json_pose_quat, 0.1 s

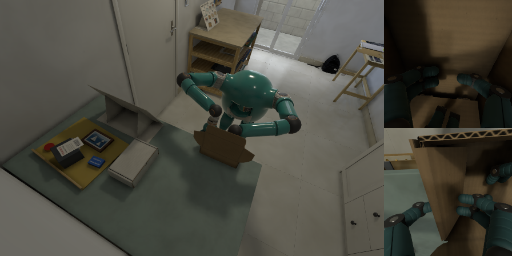R 557 -97 885, 25 1 -97, -2 100 1, 33, tips 0 -27 131, 12 25 132, -12 22 130. L 547 -8 854, -5 -20 -98, 100 2 -5, 30, tips 0 24 129, 12 -23 130, -12 -23 131. Base. Camera 1229 69 1794, -61 -25 -75, -45 89 7
{"right": {"position": [0.557, -0.097, 0.885], "rotation": [0.127, -0.007, 0.992, 0.006], "gripper": 0.033, "thumb": [0.000, -0.027, 0.131], "index": [0.012, 0.025, 0.132], "middle": [-0.012, 0.022, 0.130]}, "left": {"position": [0.547, -0.008, 0.854], "rotation": [0.054, 0.694, 0.713, -0.091], "gripper": 0.030, "thumb": [0.000, 0.024, 0.129], "index": [0.012, -0.023, 0.130], "middle": [-0.012, -0.023, 0.131]}, "base": [0.000, 0.000, 0.000]}

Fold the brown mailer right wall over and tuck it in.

{"right": {"position": [0.562, -0.098, 0.869], "rotation": [0.125, -0.003, 0.992, 0.033], "gripper": 0.027, "thumb": [0.000, -0.022, 0.130], "index": [0.012, 0.025, 0.131], "middle": [-0.012, 0.019, 0.131]}, "left": {"position": [0.545, -0.009, 0.841], "rotation": [0.054, 0.692, 0.714, -0.092], "gripper": 0.039, "thumb": [0.000, 0.025, 0.130], "index": [0.012, -0.040, 0.139]}}
